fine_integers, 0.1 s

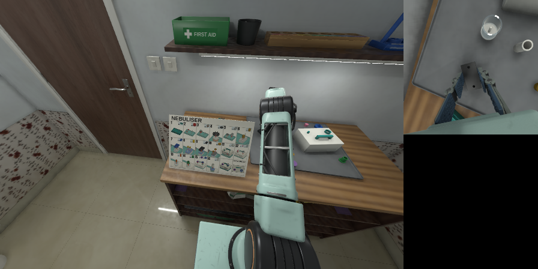R 724 -194 47, 12 -17 -98, -81 -59 0, 39. Base. Camera 1 145 683, 69 9 -72, 13 -99 0
72367,-19425,4681,27053,-13775,2806,3896,0,0,0

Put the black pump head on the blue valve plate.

72203,-17545,8046,27421,-13126,2839,127,-3,-16,0
